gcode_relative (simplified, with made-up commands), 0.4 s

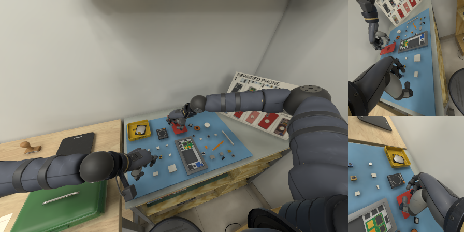R 543 -130 974, 0 0 -100, 74 68 0, 11, tips 18 28 107, 18 65 108, 6 43 74, -9 40 66, -21 39 60. L 349 39 971, 0 0 -100, -57 82 0, 17, tips 17 -24 106, 17 -69 108, 6 -44 74, -10 -40 66, -21 -39 59. Base. Camera 130 -20 1456, 71 -18 -68, -24 -97 0

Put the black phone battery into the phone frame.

T1 G91 G1 X21.0 Y55.2 Z-8.5 A0.3 B-0.3 C-24.8 S11.2
T2 G91 G1 X-1.1 Y0.8 Z-1.2 A-0.2 B-0.1 C-0.6 S17.4
